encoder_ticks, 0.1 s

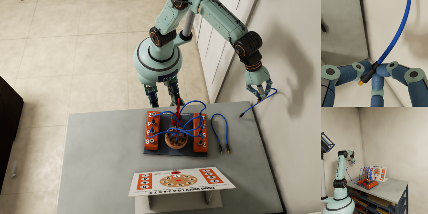R joints -11 11 78 10 50 -23, 599 150 381, 50 25 -83, 72 41 56, 6, tips 0 -14 145, 7 8 144, -4 8 142. Torso joints 272. Base. Camera 875 -464 1213, -44 22 -87, 45 89 0
1923,2177,2940,2157,2614,1789,6,0,-14,145,7,8,144,-4,8,142,272,0,0,2048

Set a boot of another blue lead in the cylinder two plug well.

1923,2177,2940,2158,2614,1788,20,0,12,129,-19,-11,120,18,-10,121,272,0,0,2048
